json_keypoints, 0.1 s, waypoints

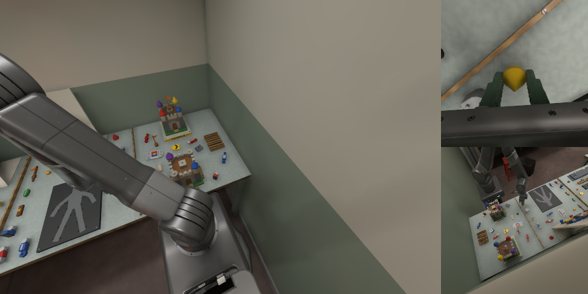R 367 255 37, 0 0 -100, -82 57 0, 32. Base. Camera -99 -28 744, 58 -25 -77, -39 -92 0
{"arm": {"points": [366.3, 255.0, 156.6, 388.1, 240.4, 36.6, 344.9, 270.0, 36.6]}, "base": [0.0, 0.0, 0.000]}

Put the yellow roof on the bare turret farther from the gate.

{"arm": {"points": [366.4, 255.0, 236.6, 383.6, 243.4, 116.6, 349.4, 267.0, 116.6]}, "base": [0.1, 0.7, 0.000]}
